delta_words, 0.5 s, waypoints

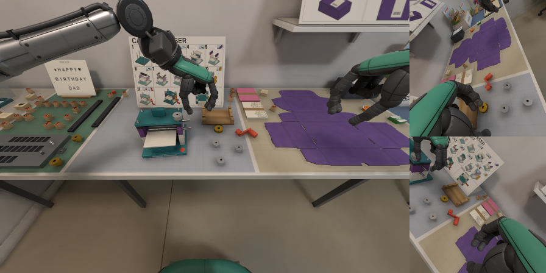R 289 167 228, 0 100 0, -33 0 94, 24, tips 15 27 125, 23 66 126, 6 67 126, -10 41 66, -21 39 59. L -16 221 325, 0 100 -1, -91 0 -41, 40, tips 15 -19 124, 23 -75 125, 6 -74 125, -10 -40 66, -21 -39 60. Base. Head 0 32. Camera 390, 0 72 69, 100 0 0

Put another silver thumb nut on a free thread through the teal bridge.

R right 19 down 3 near 2 cw 3 open 1t500500500i500500500r500500500l500500499 L right 20 down 28 near 1 ccw 22 close 1t500500500i500500500m500500500r500500500l500500500 B500500500 E501500
